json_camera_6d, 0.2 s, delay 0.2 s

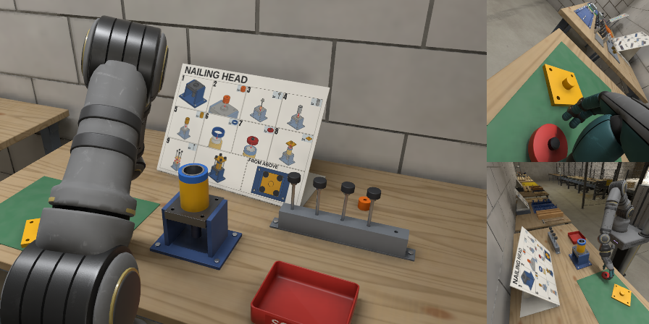R -311 140 930, -1 88 47, -84 -26 48, 59, tips 13 3 105, 20 75 106, 6 74 105. Base. Camera 605, 0 -88 -47
{"arm": {"position": [-0.311, 0.140, 0.930], "rotation": [-0.550, 0.390, -0.738, -0.835, -0.264, 0.483], "gripper": 0.059, "thumb": [0.013, 0.003, 0.105], "index": [0.020, 0.075, 0.106], "middle": [0.006, 0.074, 0.105]}, "base": [0.000, 0.000, 0.000]}

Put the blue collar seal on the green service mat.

{"arm": {"position": [-0.308, 0.128, 0.925], "rotation": [-0.554, 0.389, -0.736, -0.832, -0.264, 0.487], "gripper": 0.062, "thumb": [0.013, 0.001, 0.105], "index": [0.020, 0.078, 0.106], "middle": [0.006, 0.078, 0.105]}, "base": [0.000, 0.000, 0.000]}
